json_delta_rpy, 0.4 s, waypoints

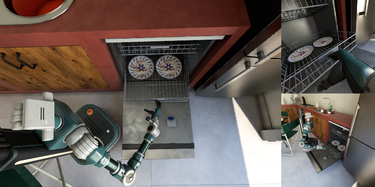R 504 -223 285, 18 77 -61, 98 -18 7, 96, tips 15 -12 123, 20 105 124, 4 106 125, -13 107 122, -28 104 102. Camera 291 -348 1449, 19 21 -96, 69 -72 -2

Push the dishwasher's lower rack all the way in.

{"arm": {"position": {"x": 57.3, "y": 54.9, "z": 0.0}, "rotation": {"roll": -0.3, "pitch": -0.4, "yaw": 0.4}, "thumb": {"thumb_x": -0.1, "thumb_y": 0.2, "thumb_z": 0.1}, "index": {"index_x": 3.0, "index_y": 2.1, "index_z": -1.0}}}
